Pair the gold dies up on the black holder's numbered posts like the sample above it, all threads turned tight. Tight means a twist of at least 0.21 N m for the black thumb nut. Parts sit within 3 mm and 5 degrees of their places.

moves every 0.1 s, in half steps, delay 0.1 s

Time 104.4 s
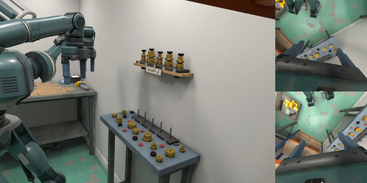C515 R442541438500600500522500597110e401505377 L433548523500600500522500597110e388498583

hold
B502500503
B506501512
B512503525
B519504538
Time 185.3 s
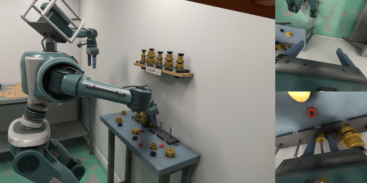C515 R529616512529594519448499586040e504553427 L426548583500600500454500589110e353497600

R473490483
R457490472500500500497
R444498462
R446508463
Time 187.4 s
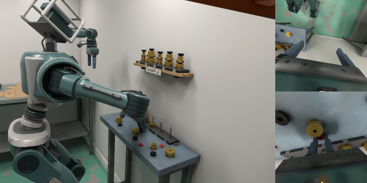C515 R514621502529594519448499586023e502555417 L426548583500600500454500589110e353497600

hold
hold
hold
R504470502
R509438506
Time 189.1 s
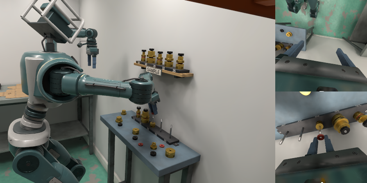C515 R529598512529594518449499586023e505545427 L426548583500600500454500589110e353498600

R502534499
R500546500
R500560500
R500570500
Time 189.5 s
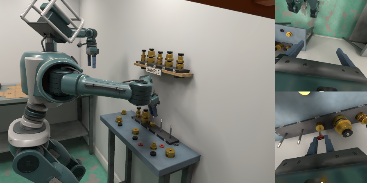C515 R530603512530594519449499586024e505547427 L425547583500600500454500589110e353498600

R500536500
hold
hold
R500500500
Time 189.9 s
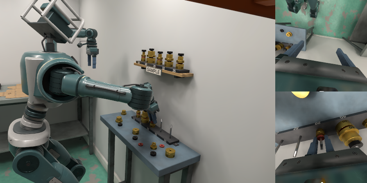C515 R530612512529594518449499586023e505551428 L426548583500600500454500589110e353498600

R500500500500500500510
R500500500500500500509
hold
hold
R496498498
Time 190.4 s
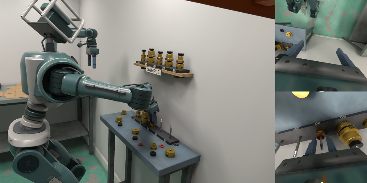C515 R530612512529594518449499586032e505551428 L426548583500600500454500589110e353498600

R479492480
R462486458500502500500
R467488431500506500503
R480496411500510500500
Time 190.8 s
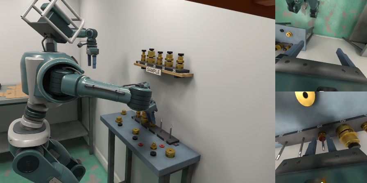C515 R526611508529594518449499586032e504550423 L426548583500600500454500589110e353498600

R493504401500512500500
R502508400498512501500
R506508400498512501500
R506508400498512501500
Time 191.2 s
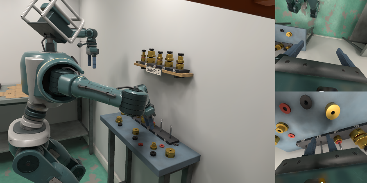C515 R524611488531594516456500590035e498549405 L426548583500600500454500589110e353498600

R506508400500512500500
R507508404500512500500
R506508419500510500500
R505506436500508500500
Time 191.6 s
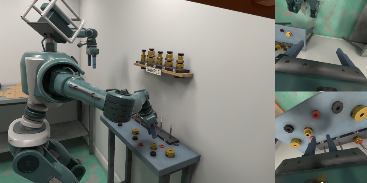C515 R525612467532594513464500593035e487548388 L426548583500600500454500589110e353498600

R502502466
R502500487
hold
hold
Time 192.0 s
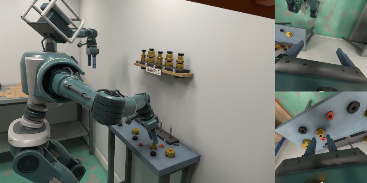C515 R526613458533594512467500595035e481547383 L426548583500600500454500589110e353498600

hold
hold
R501500502
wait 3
R502510499
R500522500500498500500
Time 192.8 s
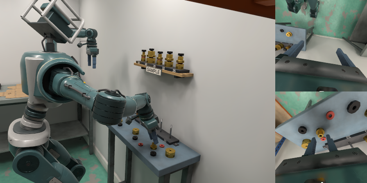C515 R526613458533594512467500595035e482547383 L426548583500600500454500589110e353498600

R500524500
R500520500500500500465
R500512500
R500506500500502500500
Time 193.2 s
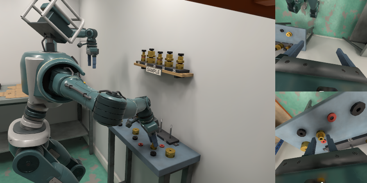C515 R526617458533594512467500594033e482548383 L426548583500600500454500589110e353498600

hold
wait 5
R499502498
hold
hold
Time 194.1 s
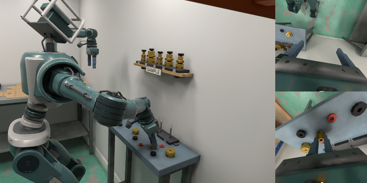C515 R526618458533594511468500595019e482548383 L426548583500600500454500589110e353498600

hold
R500472512
R501442528500496500500e513482510
R502430557500492500500e533486534
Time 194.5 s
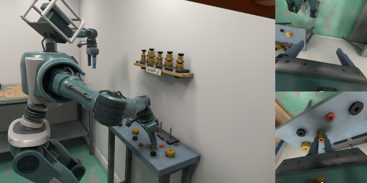C515 R526614460533594512467500595019e482548384 L426548583500600500454500589110e353498600

R502442583500490500500e550490554
R503452599500490500500
R502454602500488500500
R502454602500488500500
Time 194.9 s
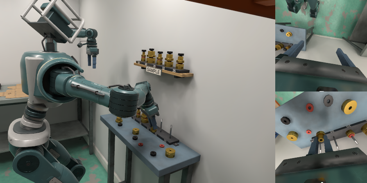C515 R527601480531594514459500591019e494545398 L426548583500600500454500589110e353498600

R503456604500488500500
R505466603500488500500
R507476604502488499500
R511494590502490499500
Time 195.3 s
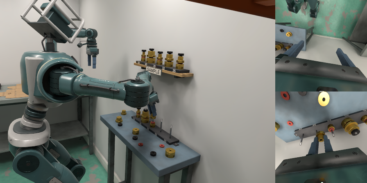C515 R527594499530594516452500588019e501543413 L426548583500600500454500589110e353498600

R512508570500492500500
R510510539
hold
hold
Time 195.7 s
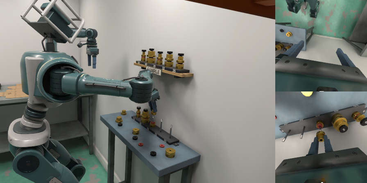C515 R529595512529594517449500586019e505544427 L426548583500600500454500589110e353498600

hold
R501510497
R501520497
R499530498
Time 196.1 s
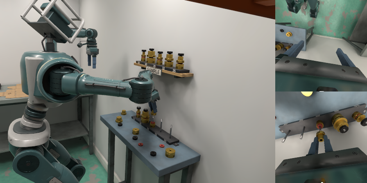C515 R529597512529594518449500586019e505545426 L426548583500600500454500589110e353498600

R500538500
R499548498
R499548498
R499532498
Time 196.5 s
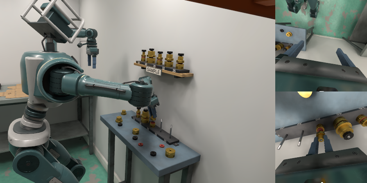C515 R529605512529594518448500586019e505547426 L426548583500600500454500589110e353498600

hold
R499502498
hold
R499502498500500500510
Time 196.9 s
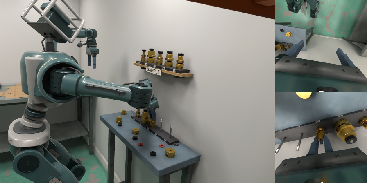C515 R529607512529594518449500586019e505549427 L426548583500600500454500589110e353498600

R499502498500500500509
hold
hold
R496498498
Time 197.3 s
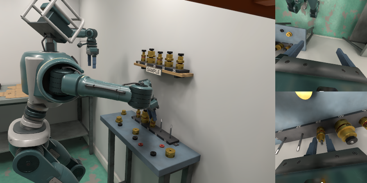C515 R529608511529594518449500586028e505549426 L426548583500600500454500589110e353498600

R469492488
R439488481500500500514
R414498490
R402512504
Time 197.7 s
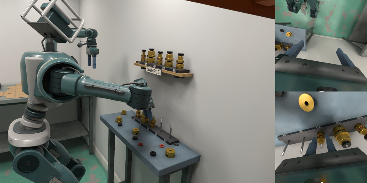C515 R520606509530594518449500586034e504549424 L426548583500600500454500589110e353498600

R397526516e504510530
R398530521
R397530523
R401530523
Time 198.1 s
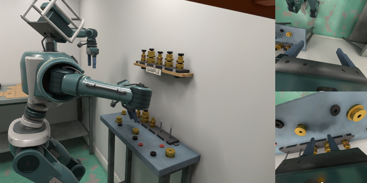C515 R499611512530594518449500586042e505551429 L426548583500600500454500589110e353497600

R415526519
R434520515
R463510509
R486504504
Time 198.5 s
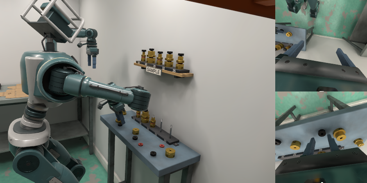C515 R482616516530594518449500586042e505557440 L426548583500600500454500589110e353497600

hold
hold
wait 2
R501512502
R501522502501498502500
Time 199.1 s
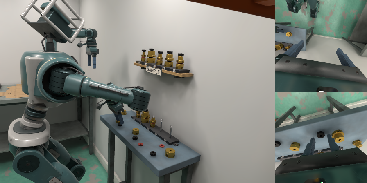C515 R481616516529594518449500586042e504557442 L426548583500600500454500589110e353497600

R501524502
R502518499
R500510500
R500504500500500500460
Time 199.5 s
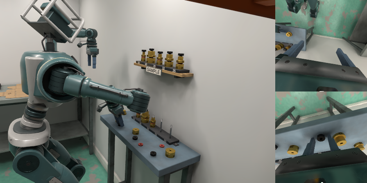C515 R482621516529594519448499585042e504560441 L426548583500600500454500589110e353497600

R500500500500502500460
R500500500500502500463
hold
hold
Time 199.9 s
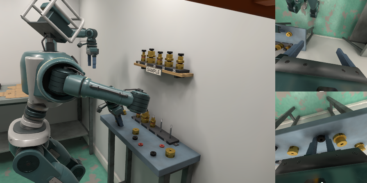C515 R482621516529594519449499586027e504560441 L426548583500600500454500589110e353497600

R509470499
R522442498
R550434497
R572444495
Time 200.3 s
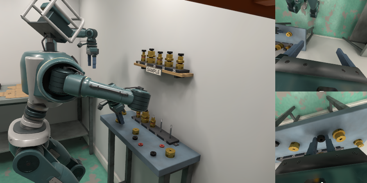C515 R484615516529594519449499586027e505556440 L426548583500600500454500589110e353497600

R587450496
R591452496
R593454494
R593456494
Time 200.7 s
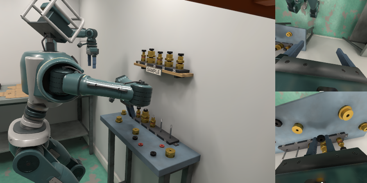C515 R501604515528594518449499586027e505549432 L426548583500600500454500589110e353497600

R595466491
R594478489
R580498486
R560510487499500498500
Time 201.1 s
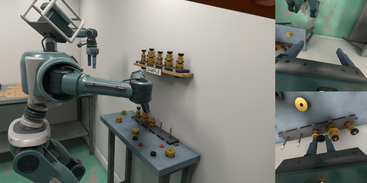C515 R521597514528594518448499586027e505545428 L426548583500600500454500589110e353497600

R534510491
hold
hold
hold
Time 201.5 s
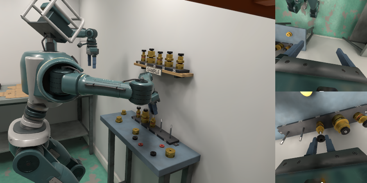C515 R529598512529594518448499586027e505545427 L426548583500600500454500589110e353497600

hold
R500508500
R500518500
R500524500
R501522502
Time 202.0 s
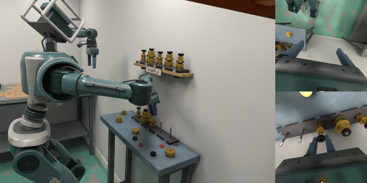C515 R529601512529594518448499586027e505547427 L426548583500600500454500589110e353497600

R500514500
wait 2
R500502500
R500504500
R500508500
R500510500
R500500500
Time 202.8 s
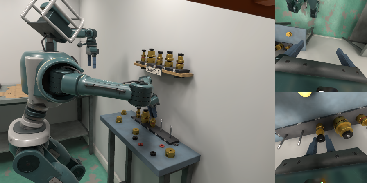C515 R529603512529594518449499586027e505547427 L425548583500600500454500589110e353497600

hold
hold
hold
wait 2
R500500500500500500510
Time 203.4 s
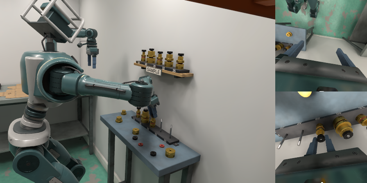C515 R529603512529594518449499586027e505547427 L426548583500600500454500589110e353497600

R500500500500500500503
hold
R514502503
R529506508500502500500
